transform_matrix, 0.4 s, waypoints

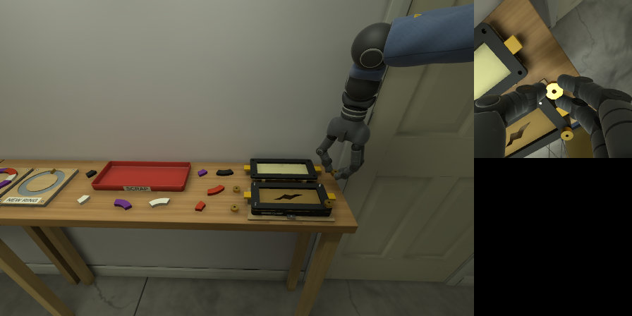R 712 -287 973, -1 1 -100, -63 -77 0, 11, tips 0 -19 176, 15 15 177, -15 14 178. Base. Head 2 35. Camera 144 -3 1414, 82 3 -58, 3 -100 0
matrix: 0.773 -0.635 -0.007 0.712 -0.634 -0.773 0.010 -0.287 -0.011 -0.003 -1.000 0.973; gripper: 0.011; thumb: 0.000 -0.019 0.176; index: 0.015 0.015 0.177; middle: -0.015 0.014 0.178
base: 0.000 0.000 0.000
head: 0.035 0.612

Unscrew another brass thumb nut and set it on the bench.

matrix: 0.346 -0.938 -0.005 0.718 -0.938 -0.347 0.010 -0.298 -0.011 0.001 -1.000 0.944; gripper: 0.000; thumb: 0.000 -0.008 0.172; index: 0.015 0.007 0.174; middle: -0.015 0.006 0.175
base: -0.001 0.000 -0.001
head: 0.033 0.613
